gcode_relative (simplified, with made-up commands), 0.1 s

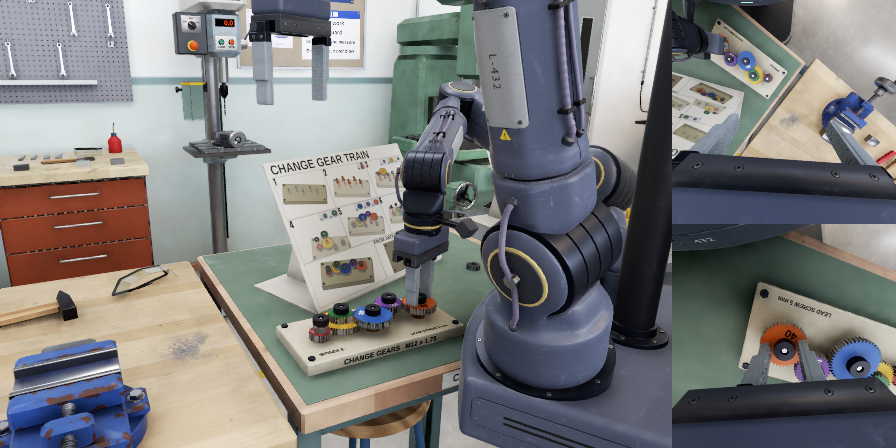R 301 -36 64, 0 0 -100, 15 99 0, 34. L 402 193 417, 0 0 -100, 0 100 0, 110. Base. Camera -18 764 449, 50 -81 -29, -85 -53 1

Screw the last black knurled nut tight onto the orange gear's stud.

T1 G91 G1 X-0.9 Y-0.6 Z8.6
